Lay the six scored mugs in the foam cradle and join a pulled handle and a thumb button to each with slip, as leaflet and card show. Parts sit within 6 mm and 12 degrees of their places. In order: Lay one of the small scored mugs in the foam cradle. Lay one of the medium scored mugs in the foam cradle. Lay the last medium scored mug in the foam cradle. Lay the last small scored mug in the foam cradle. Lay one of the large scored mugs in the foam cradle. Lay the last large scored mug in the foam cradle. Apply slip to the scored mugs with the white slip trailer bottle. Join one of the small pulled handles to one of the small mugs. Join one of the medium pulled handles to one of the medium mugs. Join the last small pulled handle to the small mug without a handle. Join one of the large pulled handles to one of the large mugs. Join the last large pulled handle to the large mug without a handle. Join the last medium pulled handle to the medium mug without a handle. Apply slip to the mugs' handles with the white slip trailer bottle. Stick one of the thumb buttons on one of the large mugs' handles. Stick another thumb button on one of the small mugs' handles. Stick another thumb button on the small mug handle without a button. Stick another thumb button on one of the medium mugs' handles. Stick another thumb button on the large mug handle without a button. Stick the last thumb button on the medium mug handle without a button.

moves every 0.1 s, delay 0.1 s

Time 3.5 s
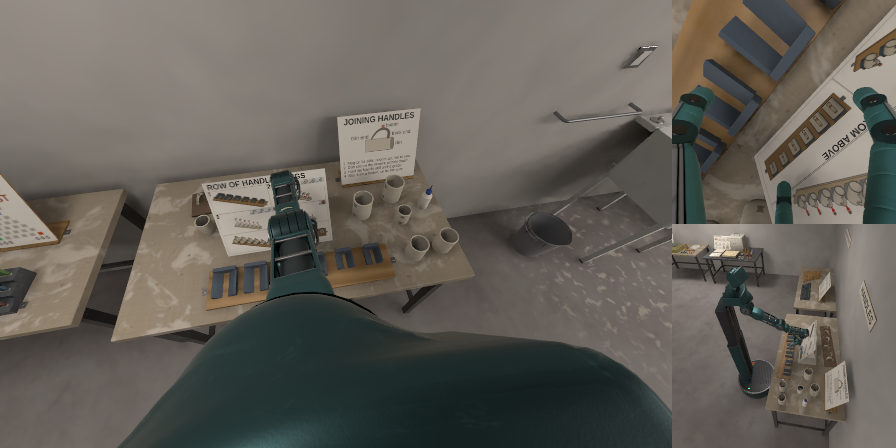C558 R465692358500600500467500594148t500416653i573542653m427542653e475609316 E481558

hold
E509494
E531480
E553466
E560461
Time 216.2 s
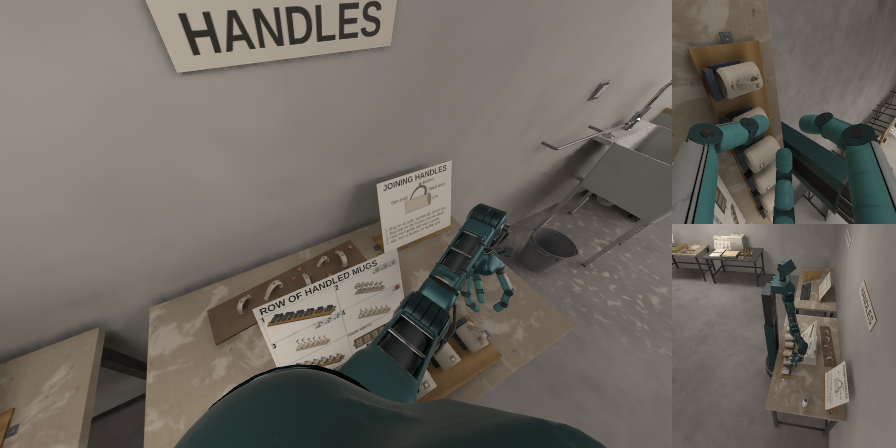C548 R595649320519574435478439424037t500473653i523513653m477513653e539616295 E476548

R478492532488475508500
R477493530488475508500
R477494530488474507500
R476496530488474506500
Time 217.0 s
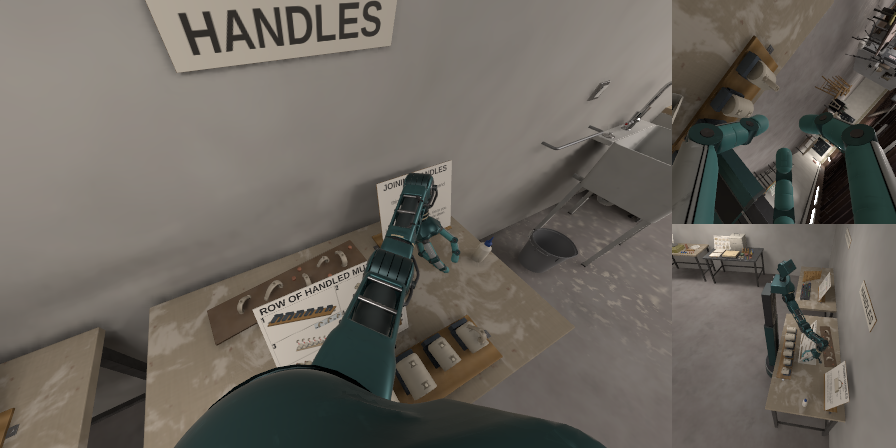C548 R575645347558557441543418462037t500473653i523513653m477513653e525605313 E476548

R473504525489474506500
R472506525490474506500
R471507524490474506500
R469509522489474506500
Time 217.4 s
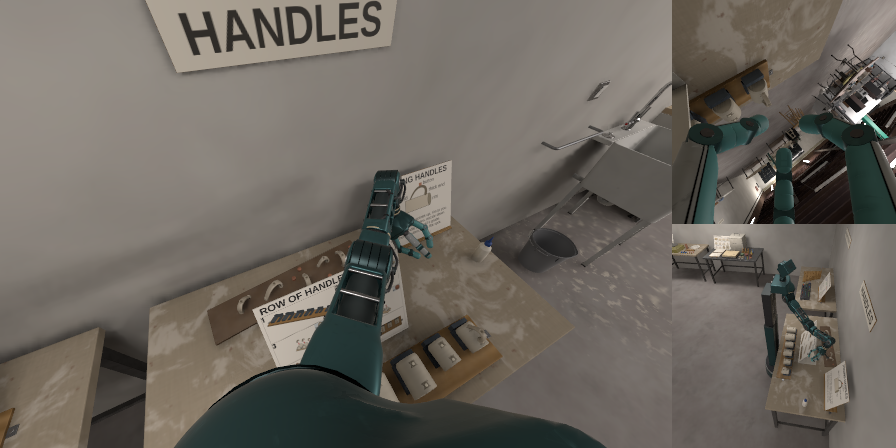C548 R564647359573555459559419497037t500473653i523513653m477513653e515603318 E476548

R468510521489473506500
R467511520489473506500
R466512519489474505500
R464513518489474505500
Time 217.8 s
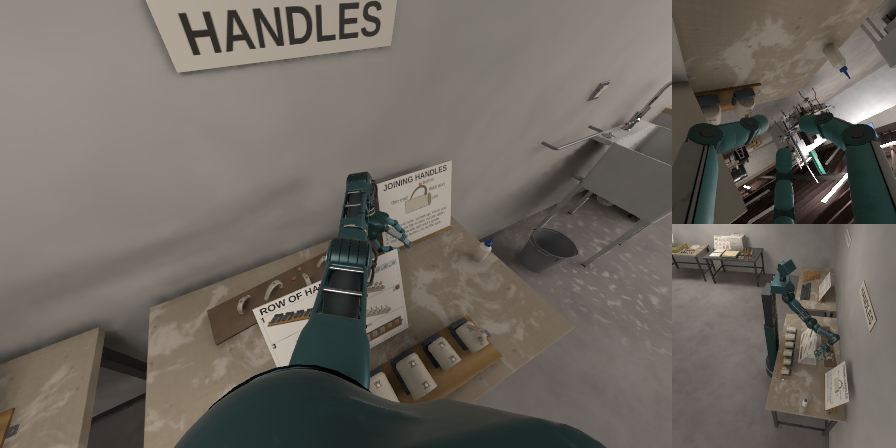C548 R550652369581556482559427535037t500473653i523513653m477513653e506603321 E476548

R463514515488474505500
R462515513488474505500
R461514512488474505500
R462514510488475504500
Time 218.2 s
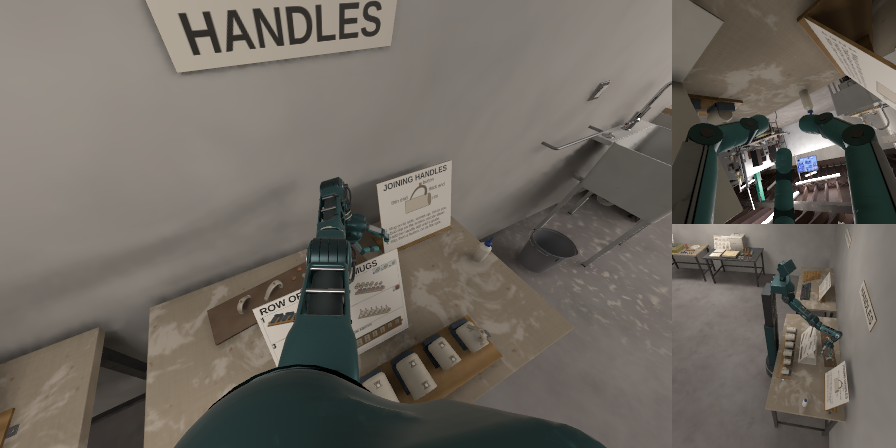C548 R533658377579561504543440568037t500473653i523513653m477513653e496603321 E476548

R477508505493485502500
R492502502498495501500
R500500500
hold
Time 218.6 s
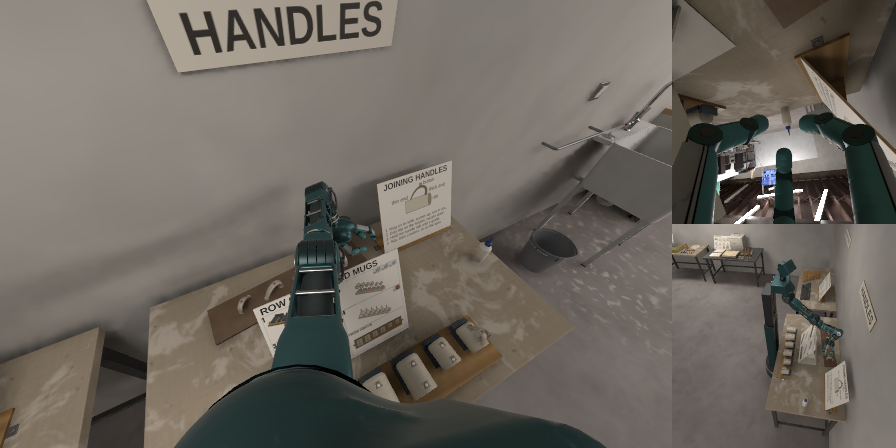C548 R525661379576564513530448580037t500473653i523513653m477513653e490604321 E476548

hold
R482506502494489502500
R464513504488478503500
R456515503487474503500
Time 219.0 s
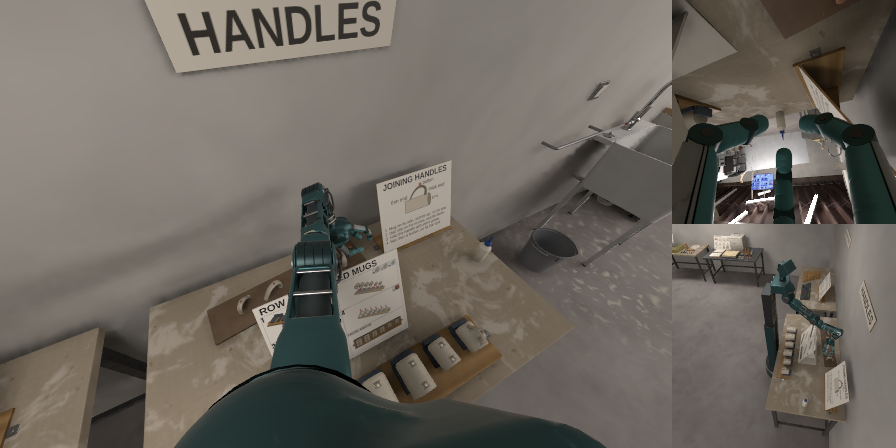C548 R519663380572567517522454586037t500473653i523513653m477514653e488604320 E476548

R456514502487474504500
R456515498486474504500
R457514496486475504500
R457514494486475503500
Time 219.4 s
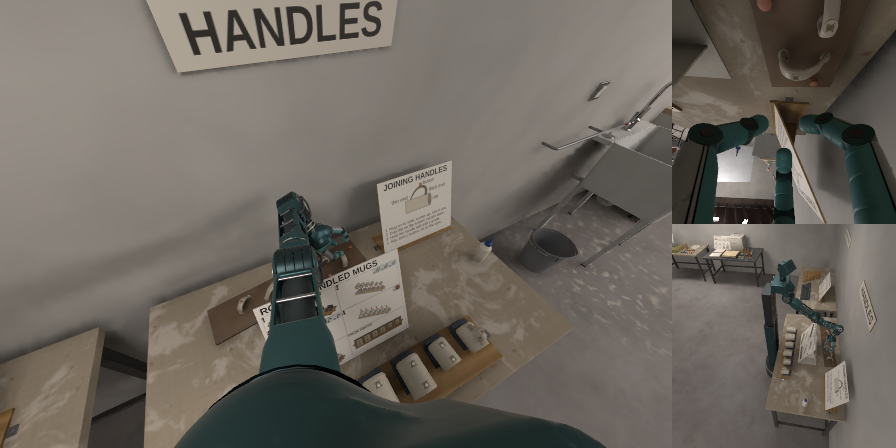C548 R500670380559575529487473596037t500473653i523513653m477514653e479606318 E476548

R457513493486475503500
R457513490485475504500
R457512488485475504500
R458511486485475505500
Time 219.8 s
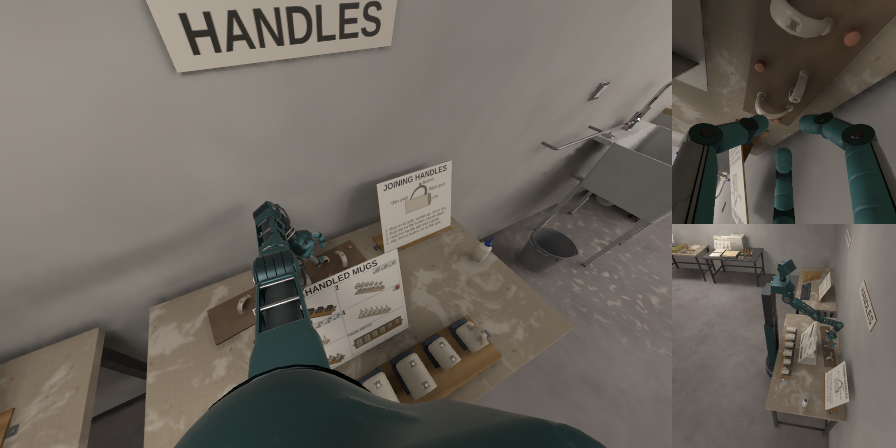C548 R480676377543585531452492588037t500473653i523513653m477514653e470607315 E476548

R459510484485475505500
R459508482485475505500
R459507481485475505500
R461506479484476505500
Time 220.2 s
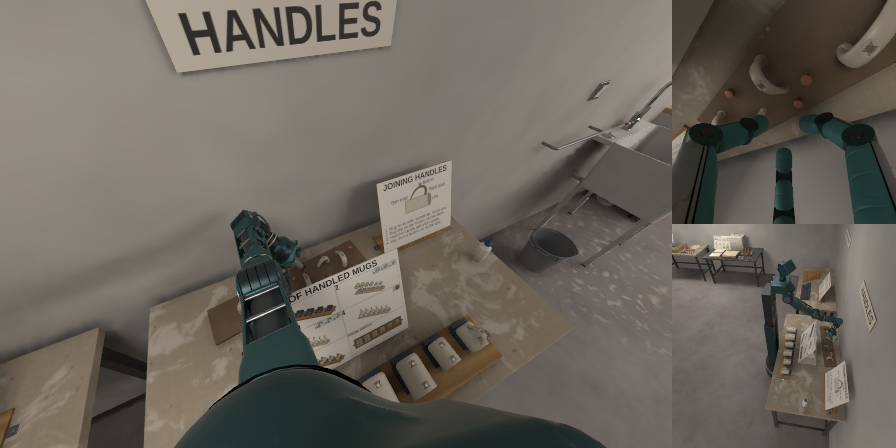C548 R461680369526594523423505563037t500473653i523513653m477514653e462609310 E476548

R462504477484476505500
R463502476485475506500
R465502474485475506500
R467501473485476505500
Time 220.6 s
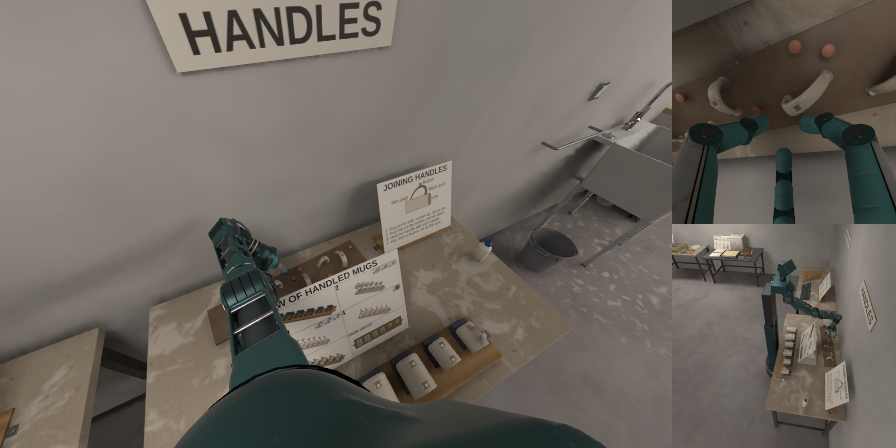C548 R444682358512599507404509528037t500473653i523513653m477514653e456611306 E476548

R469500473486476505500
R473500474488478505500
R476501476489480504500
R480502478491483504500
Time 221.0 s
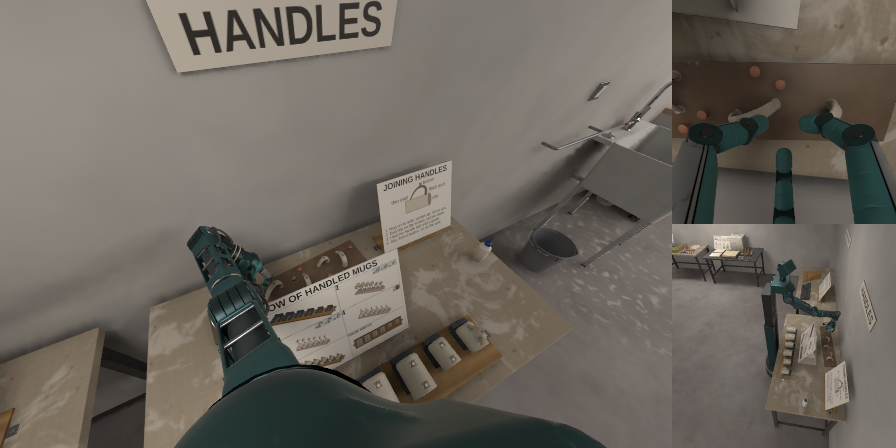C548 R431682346505599490400504492037t500473653i523513653m477514653e451614300 E476548

R483503481494486504500
R486506485498490504500
R489508490501494504500
R494506494501497502500
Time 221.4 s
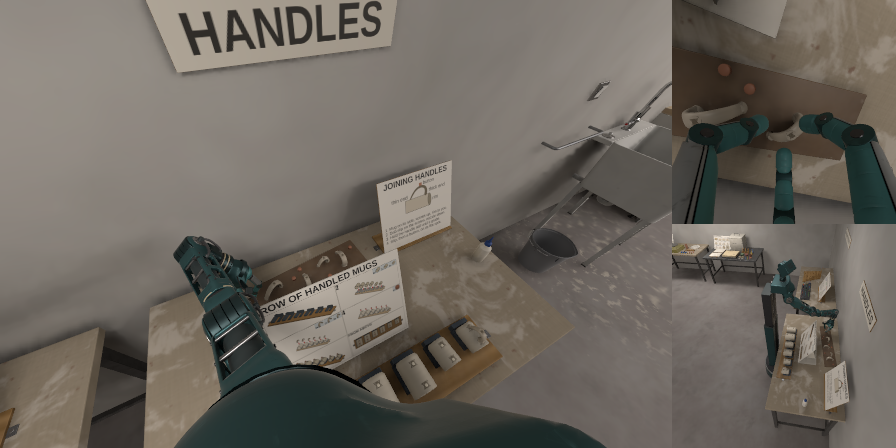C548 R424684338502599484404498473037t500473653i523513653m477514653e449617295 E476548

hold
hold
hold
hold
R494502497501500502500t500502500i498499500m502499500
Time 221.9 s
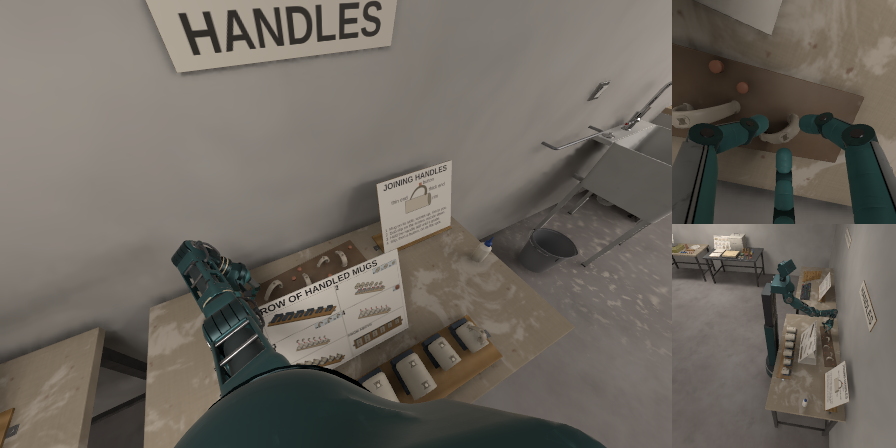C548 R423685337502599485404497471037t500473653i523513653m477514653e449619293 E476548

R488505494501500503500t500504499i496497498m505497498
R488510494501500503500t500502500i499499500m501499500
R491514496501500503500
R496517498
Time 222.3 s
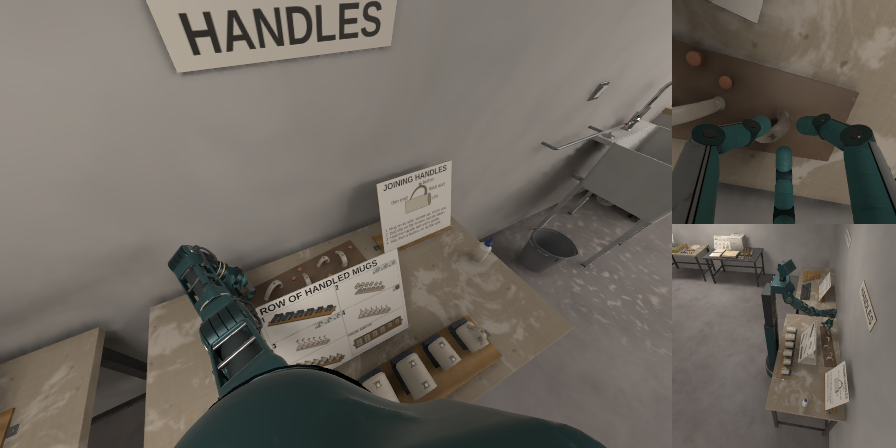C548 R418689335498599486404494471032t500475652i521512652m479512652e448619292 E476548

R499518500
R500516501
R500513501
R500508500
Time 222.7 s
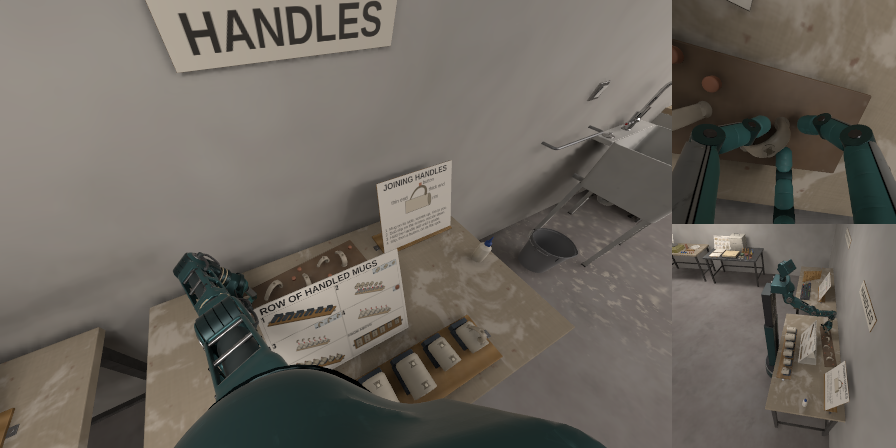C548 R418696335497599486404493471033t500475652i522513652m478513652e446617293 E476548

R500504500
R500502500
R500500500
hold
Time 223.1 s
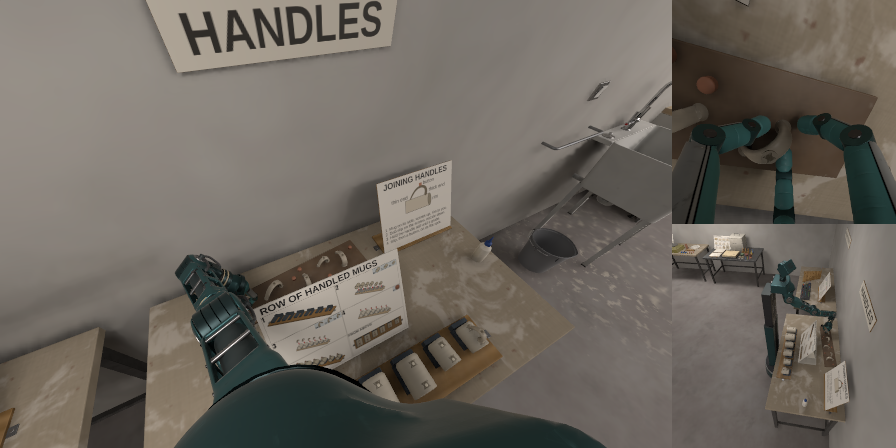C548 R418698335497599487404493471033t500475652i522513652m478513652e445615294 E476548

hold
Rt500503500i498499500m502499500
Rt500505500i496498500m504497500
Rt500505500
Rt500505500i496498500m504497500
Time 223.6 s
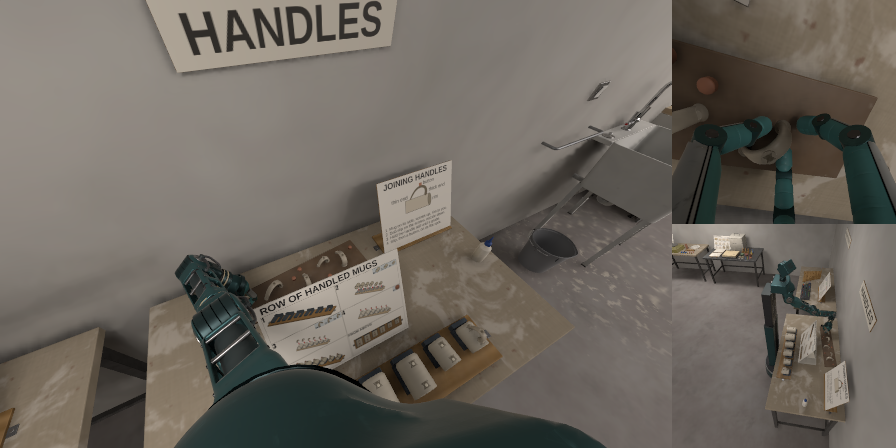C548 R418698335497599487404493471030t500478652i520512652m480512653e446615294 E476548

Rt500505500i496498500m504497500
Rt500505500i496498500m504497500
Rt500505500i496497500m505497500
Rt500505500i496497500m505497500
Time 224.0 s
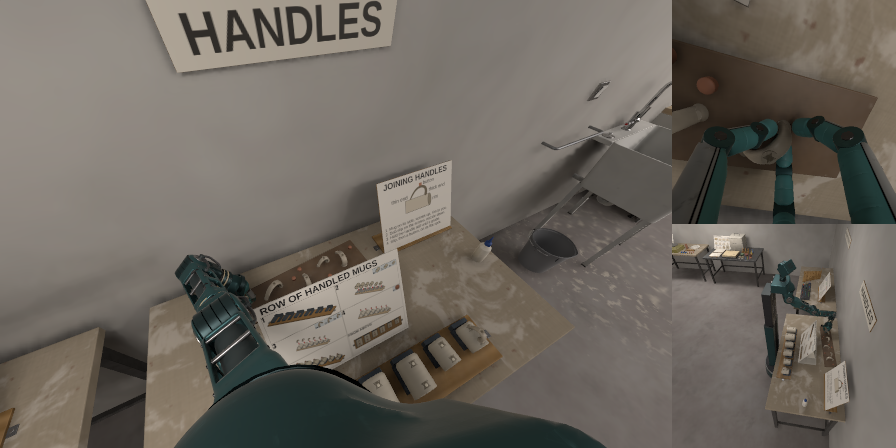C548 R418698335497599487404493471018t500484652i516509653m485509653e446615294 E476548

Rt500505500i495497500m505497500
Rt500505500i495497500m505497500
Rt500503499i496498498m504498498
Rt500506496i491495494m509495494
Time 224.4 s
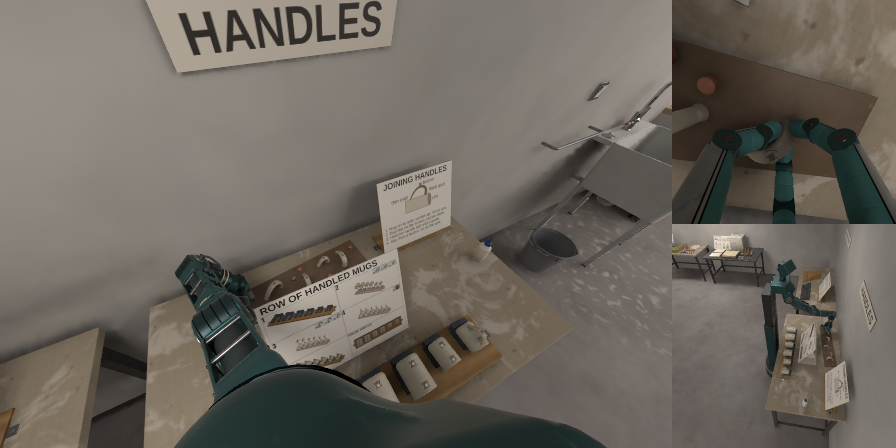C548 R418698335497599487404493471010t500488653i513507654m489507654e446615294 E476548

R500501500t500510494i486492491m514492491
Rt500507496i490494494m509495494
hold
hold
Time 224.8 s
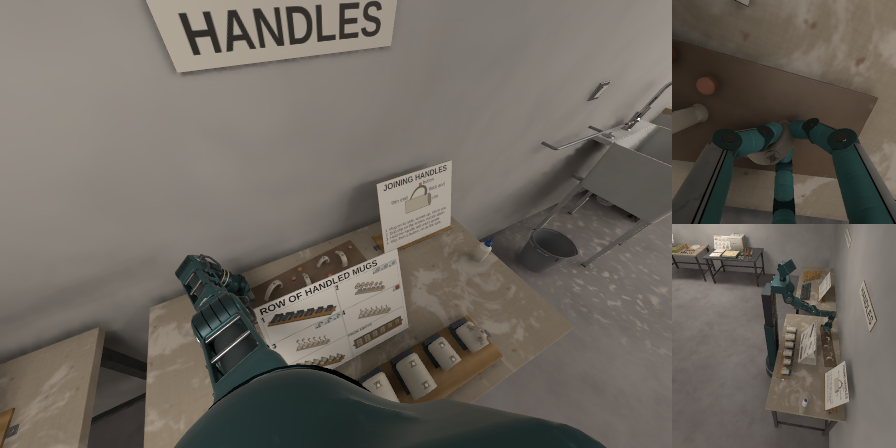C548 R418698335497599486404493471007t500490652i512507652m490506652e446615294 E476548

R500494501m508496496
R498486501
R492478502501498502500
R483472504502497503500
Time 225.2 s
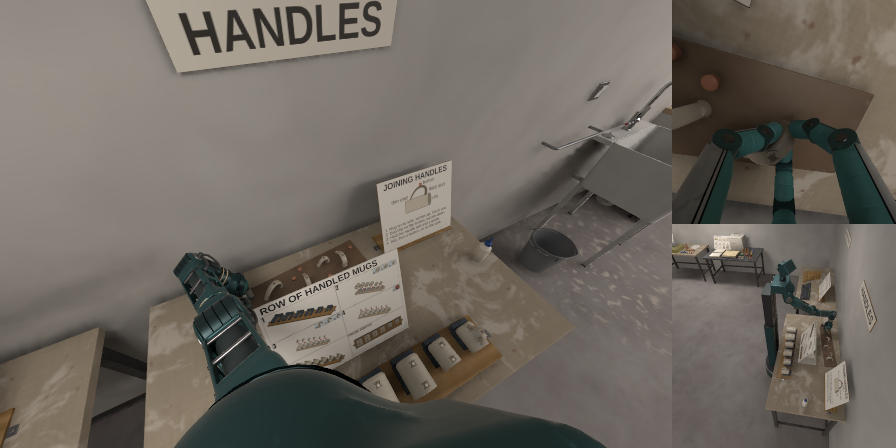C548 R417695336497599487404493471007t500490652i512507653m490506652e446617293 E476548

R469472508504495506500
R457474510505493508500
R456475510504492508500
R464474509502493505500i488493493m509496495
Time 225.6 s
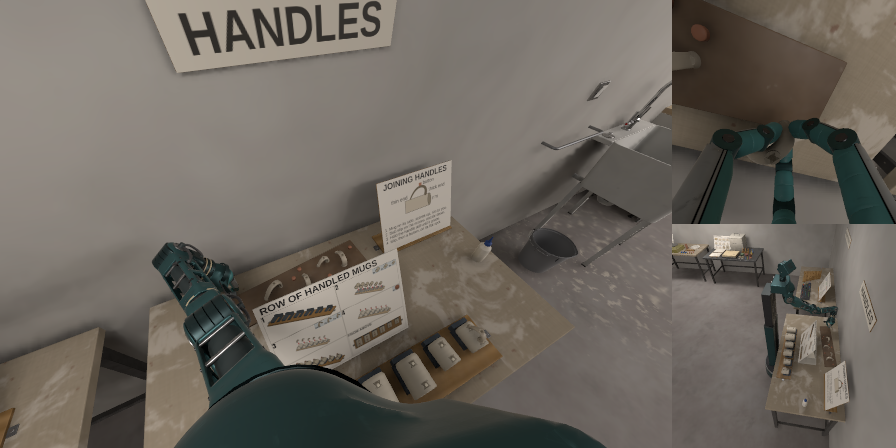C548 R404683339489599492408487464007t500490652i512507653m490506652e442612293 E476548

R497482506498496496500
R528490503495499488500t500507496i487492492m510496494
R540496501494502487500t500505497i489493494m508497496
R537496501494503489500i489493494m508497496
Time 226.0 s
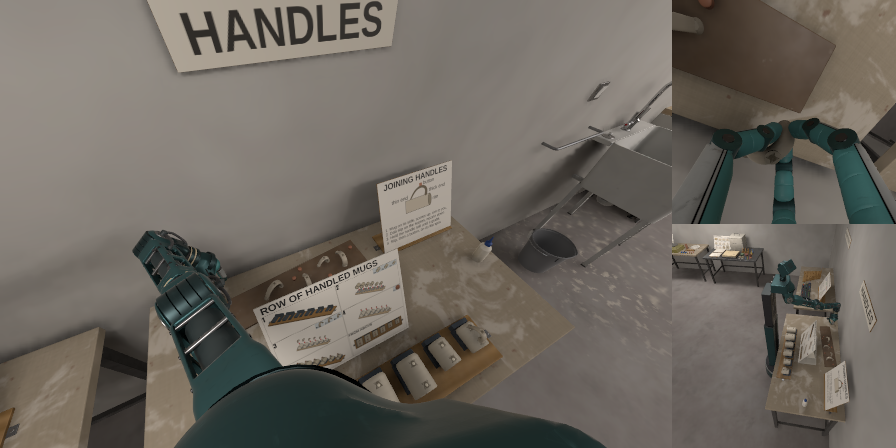C548 R402675341494599489410490458007t500490652i512507652m491505652e437601297 E476548

R530497499495502490500m508497496
R523497499496501492500m508497496
R513498499497501495500m508497496
Rm508498496
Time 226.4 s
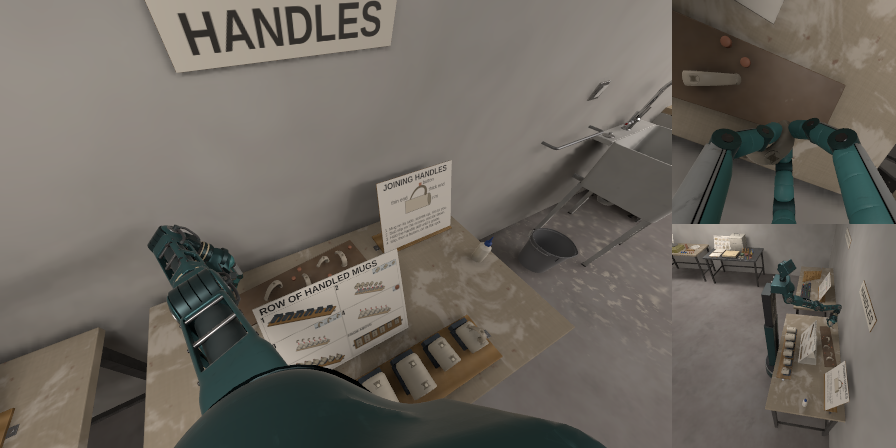C548 R415674341508598481408500461007t500490652i512507652m490506652e440602300 E476548

Rm508498496
Rm508498496
Rm508498496
Ri489493493m508498496 B494500502
Ri489493493m508498496 B484500506
